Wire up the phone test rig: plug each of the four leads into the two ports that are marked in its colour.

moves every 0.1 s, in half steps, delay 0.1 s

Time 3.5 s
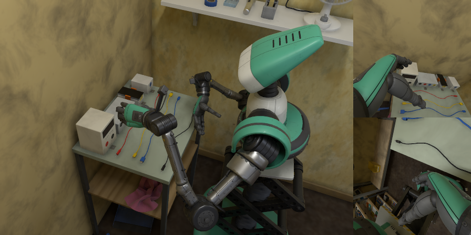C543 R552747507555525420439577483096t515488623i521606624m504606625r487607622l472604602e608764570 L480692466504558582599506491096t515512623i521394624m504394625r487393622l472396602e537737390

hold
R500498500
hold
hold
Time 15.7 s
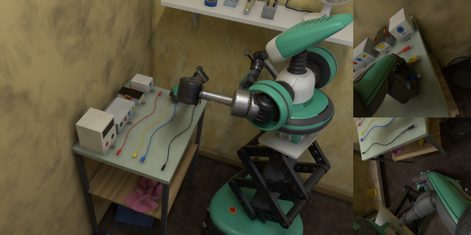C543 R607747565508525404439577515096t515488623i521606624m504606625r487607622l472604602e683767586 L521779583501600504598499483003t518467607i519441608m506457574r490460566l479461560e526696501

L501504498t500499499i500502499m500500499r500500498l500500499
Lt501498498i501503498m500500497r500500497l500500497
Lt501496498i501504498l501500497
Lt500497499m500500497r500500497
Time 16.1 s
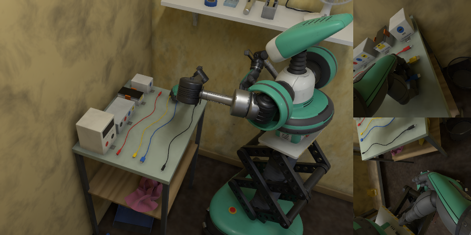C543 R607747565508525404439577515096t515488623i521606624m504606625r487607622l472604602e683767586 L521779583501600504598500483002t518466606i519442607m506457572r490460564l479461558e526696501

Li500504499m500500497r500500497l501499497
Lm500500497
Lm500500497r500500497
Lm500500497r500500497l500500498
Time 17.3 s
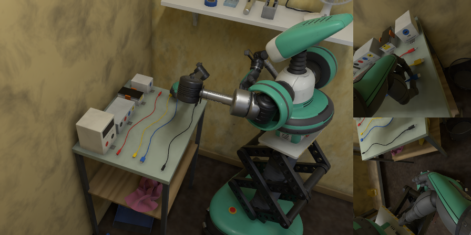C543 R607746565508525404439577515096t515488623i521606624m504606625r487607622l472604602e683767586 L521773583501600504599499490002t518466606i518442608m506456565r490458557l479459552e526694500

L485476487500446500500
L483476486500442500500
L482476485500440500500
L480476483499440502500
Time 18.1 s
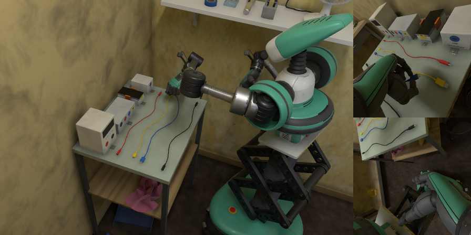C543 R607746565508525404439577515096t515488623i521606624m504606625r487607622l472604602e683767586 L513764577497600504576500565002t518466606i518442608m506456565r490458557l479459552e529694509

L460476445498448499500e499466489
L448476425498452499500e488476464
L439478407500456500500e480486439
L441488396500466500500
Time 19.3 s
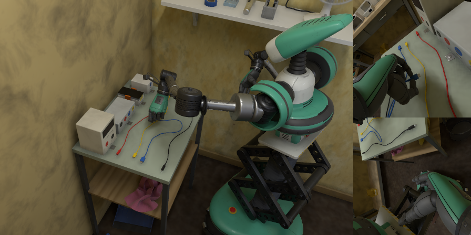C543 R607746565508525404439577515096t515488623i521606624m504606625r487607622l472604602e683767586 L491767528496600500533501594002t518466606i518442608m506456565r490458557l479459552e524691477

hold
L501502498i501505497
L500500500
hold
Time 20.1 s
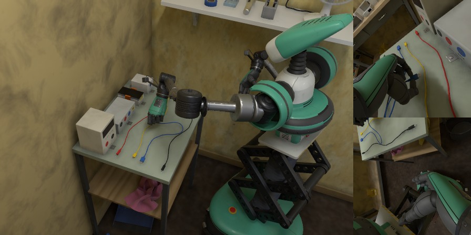C543 R607746565508525404439577515096t515488623i521606624m504606625r487607622l472604602e683767586 L490769527496600500533501594002t518466606i518442608m506456565r490458557l479459552e524692475

L446498520502498501500
L441498524
L439498522502498501500
L441498524
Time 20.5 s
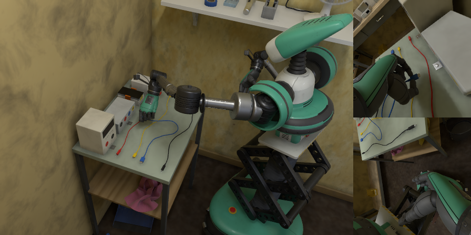C543 R607747565508525404439577515096t515488623i521606624m504606625r487607622l472604602e683767586 L478768532496600501532501595002t518466606i518442608m506456565r490458557l479459552e524693482

L445498522502498501500
L456498518
L470498511
L482498506
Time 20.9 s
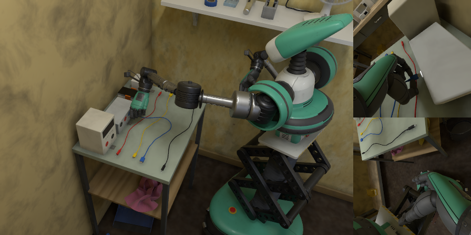C543 R607747565508525404439577515096t515488623i521606624m504606625r487607622l472604602e683767586 L468768536496600501531500595002t518466606i518442608m506456565r490458557l479459552e524695492

L490498502
hold
L497500500
hold
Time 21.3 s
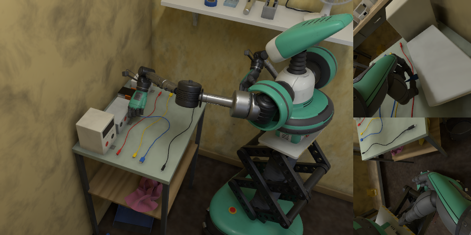C543 R607746565508525404439577515096t515488623i521606624m504606625r487607622l472604602e683767586 L466768537496600501531500595002t518466606i518442608m506456565r490458557l479459552e525696495

hold
hold
L503498500
L506498500
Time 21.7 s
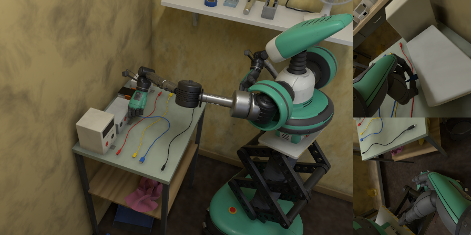C543 R607746565508525404439577515096t515488623i521606624m504606625r487607622l472604602e683767586 L466768537495600501531500595002t517466606i518442608m506456565r490458557l479459552e525696495

L503500500
L497500500
hold
L499498502
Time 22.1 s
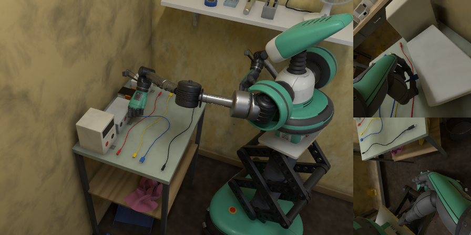C543 R607746565508525404439577515096t515488623i521606624m504606625r487607622l472604602e683767586 L466768537496600501531500595002t518466606i518442607m506456565r490458557l479459552e524696495

hold
hold
Lt500496499i501506497
L497500500t500491496i502510494m500500501r500500501
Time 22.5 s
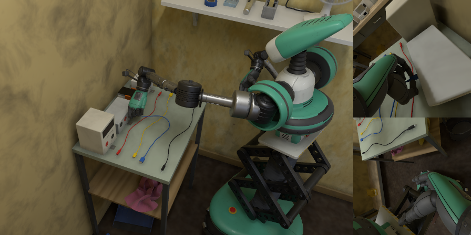C543 R607746565508525404439577515096t515488623i521606624m504606625r487607622l472604602e683767586 L466768537496600501531500595002t517466606i518442607m506456565r490458557l479459552e525696495

L491500505t501485492i503515490
L484500507t502484491i503515490m500500499r500499499l500500499
Lt503483491i503517490m500499498l500499499
Lr500499498
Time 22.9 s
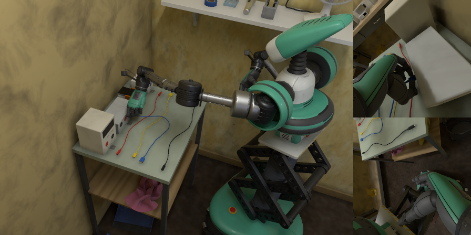C543 R607746565508525404438577515096t515488623i521606624m504606625r487607622l472604602e683767586 L464768538496600501531500595002t515466606i519443607m506456565r490457557l479459552e525697497

hold
Lm500500499
Lt503487493i501513492
L497500503t501495498i500505498
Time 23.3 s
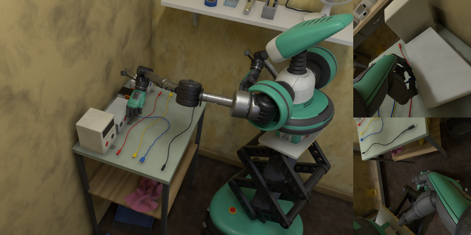C543 R607746565508525404438577515096t515488623i521606624m504606625r487607622l472604602e683767586 L464768538495600501531500595002t515466607i520443608m506455563r490457556l478458551e525697497

L497498500t500501500i499500500m500500501
Lt500502500i498498500
L504500498500498503500t500503500i499497500
L514504496504494514500t500503500i500496500r500500501
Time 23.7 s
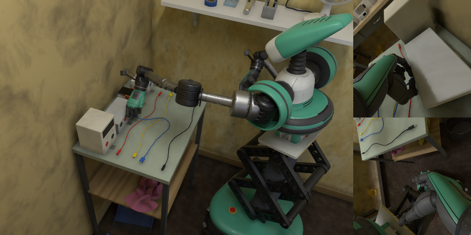C543 R607747565508525404439577515096t515488623i521606624m504606625r487607622l472604602e683767586 L463768538495600502531500595002t515466607i520443608m506455563r490457556l478458551e525697497

L522508492506490524500t501504500i499494500m500501505r500500503l500500503e495484462
L525508492509490526500t502502500m500502507r500502506l501502505
L524508494509490523500i499497500m500501508r500501503l500501503
L515506497506494515500m500500506r500503504l501502504
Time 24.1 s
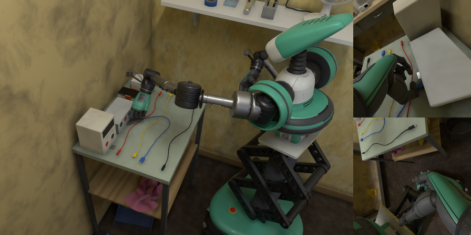C543 R607746565508525404439577515096t515488623i521606624m504606625r487607622l472604602e683767586 L467769537480598506525499597009t517470607i519436608m506457569r490458561l479459555e524694491

Lr500502504
Li499500500l501502503
Lm500500501l500500502
Lr500499502
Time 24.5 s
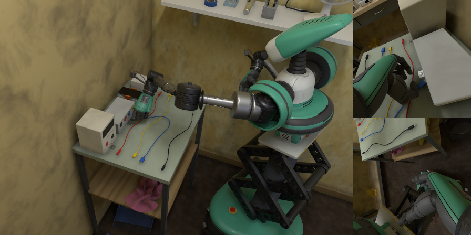C543 R607747565508525404439577515096t515488623i521606624m504606625r487607622l472604602e683767586 L468770536475597507523499597009t517470607i518436608m506456574r490460565l479461558e524694488

Ll500500501
hold
L498500499
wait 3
L505492497t500502500i500498500
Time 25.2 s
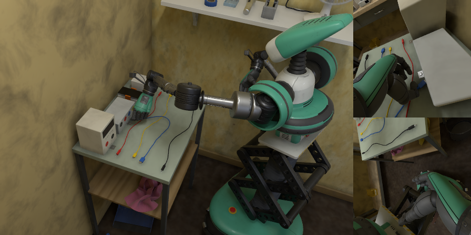C543 R607747565508525404439577515096t515488623i521606624m504606625r487607622l472604602e683767586 L468770536475597507523499597009t517470607i518436608m506456574r490459566l479461560e524694488

L514484493499502502500
L526470491500506503500
L537458487502508507500
L543450483502512507500
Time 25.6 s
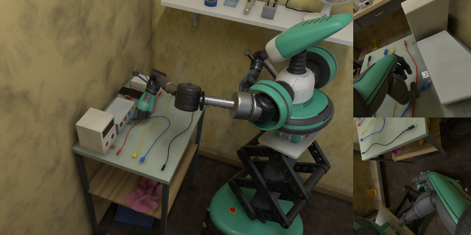C543 R607747565508525404439577515096t515488623i521606624m504606625r487607622l472604602e683767586 L472766535474596507526499597012t517472607i518434608m506456574r490459566l479461560e524692485

L541450485501512508500
L533460489500510506500
L522474492502506504500
L511488496
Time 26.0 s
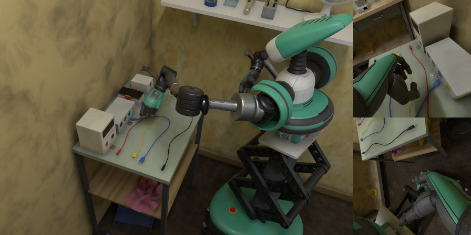C543 R607746565508525404439577515096t515488623i521606624m504606625r487607622l472604602e683767586 L479756532470595511533500594012t517472607i518434608m506456574r490459566l479461560e525688474

hold
hold
hold
L498502509500494497500t500498499i500502499
L495506519501486496500t501494498i501506497m500500498r500500498l500499499
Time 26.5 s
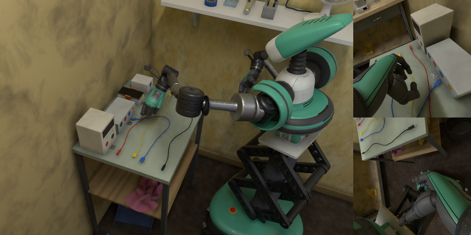C543 R607747565508525404439577515096t515488623i521606624m504606625r487607622l472604602e683767586 L480756532469595511533500594012t517472607i518434608m506456574r490459566l479461560e525687473

L487518531502474491500t500498499i500503499m499500500r500500499l501500500
L479532535503464487500t501494498i501505498m500500498r500500498l500500498
L473544529503460487500t500502501i500498501m500500501r500500501l500500501
L469548518503460487500
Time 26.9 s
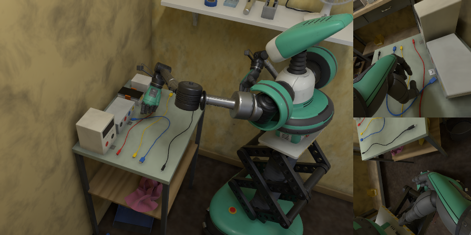C543 R607747565508525404439577515096t515488623i521606624m504606625r487607622l472604602e683767586 L477761538475596507514497599004t518467605i518439606m506457573r490459565l479461558e524690484

L473538511503470490500
L481524505502480494500m500500501
L492510501
hold
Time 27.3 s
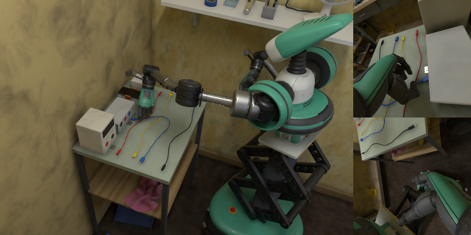C543 R607747565508525404439577515096t515488623i521606624m504606625r487607622l472604602e683767586 L472768540480598503494496600009t518470606i518436607m506457574r490459566l478461560e525696496

L500500500
hold
hold
L498510499
L496520499
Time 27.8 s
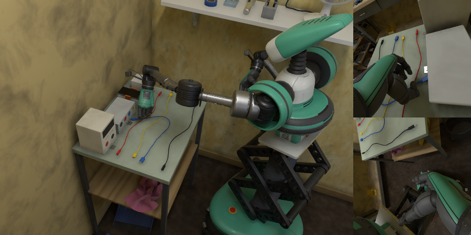C543 R607747565508525404439577515096t515488623i521606624m504606625r487607622l472604602e683767586 L472768540480598503494495600009t518470606i518436607m506457574r490459566l478461560e525697497

L494534500
L492540501502498501500
L493540502
L493530502
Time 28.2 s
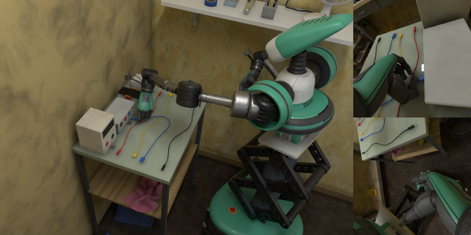C543 R607747565508525404439577515096t515488623i521606624m504606625r487607622l472604602e683767586 L471774540480598504493495600009t518470606i518436607m506457574r490459566l478461560e525700499

L494520500
L497512500
L500508500i499500501
hold
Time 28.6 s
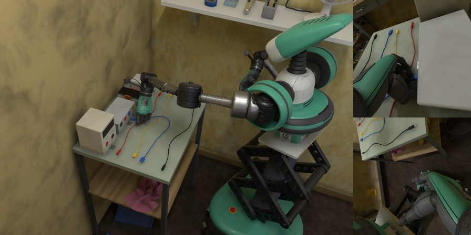C543 R607746565508525404439577515096t515488623i521606624m504606625r487607622l472604602e683767586 L470779540479598504493495600008t518470606i518436607m506457574r490459566l478461560e526703501

hold
Lt500495500i500504501
hold
hold
Lt500498500i501505500
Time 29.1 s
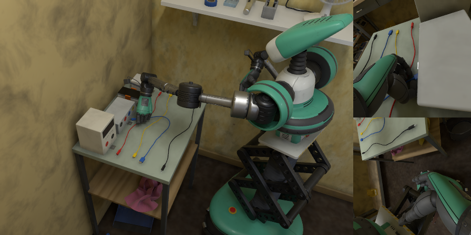C543 R607746565508525404438577515096t515488623i521606624m504606625r487607622l472604602e683767586 L470779540479598503493495600005t518467606i518438608m506457574r490459566l478461560e526703501

Li500501500
Lt500499500i500499500
Lt500498500i500499500
Lt500498500
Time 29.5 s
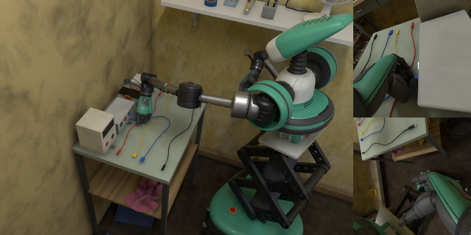C543 R607746565508525404438577515096t515488623i521606624m504606625r487607622l472604602e683767586 L470779540479598503493495600002t518465606i518438608m506457574r490459566l478461560e526703501

Lt500498500i500500501
Lt500498500
hold
hold
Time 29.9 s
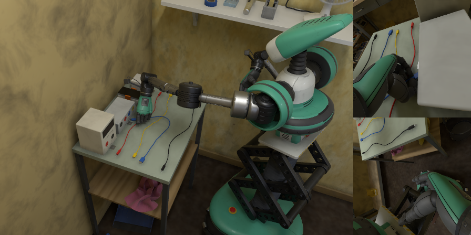C543 R607746565508525404438577515096t515488623i521606624m504606625r487607622l472604602e683767586 L470779540479598503493495600001t518463606i518437607m506457574r490459566l478461560e526703501

Lt500499500
hold
Lt500502500
Lt500502499i500502500m500500499r500500499l500500499
